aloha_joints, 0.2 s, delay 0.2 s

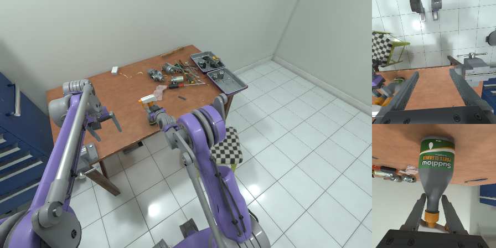R joints 4 37 140 20 13 -20, 680 -214 137, 94 0 -34, 0 100 0, 40. L joints -15 25 92 -2 82 15, 528 32 242, 0 0 -100, 0 100 0, 80. Torso joints 286. Camera 21 -40 817, 51 -33 -79, -54 -84 0
[-0.260, 0.440, 1.614, -0.035, 1.439, 0.262, 1.00, 0.075, 0.653, 2.451, 0.345, 0.225, -0.355, 0.50, 0.286]

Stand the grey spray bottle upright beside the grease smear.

[-0.260, 0.439, 1.614, -0.035, 1.439, 0.262, 1.00, 0.075, 0.645, 2.444, 0.346, 0.225, -0.355, 0.19, 0.286]
